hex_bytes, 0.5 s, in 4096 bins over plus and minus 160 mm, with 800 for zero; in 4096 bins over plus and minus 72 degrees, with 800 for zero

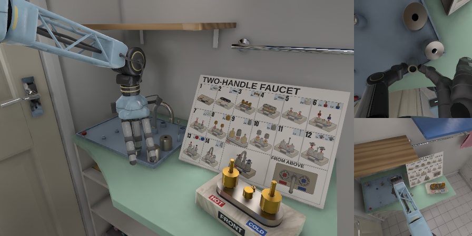R -147 375 649, 0 100 -1, 36 -1 -93, 23, tips 0 -25 176, 30 116 164, 0 21 178, -30 117 164. Camera 1250, 0 40 92, 100 1 0

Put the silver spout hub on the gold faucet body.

7FD83D7187FF8007D6F3A8008108018007F48088007F07FC8007FD80C
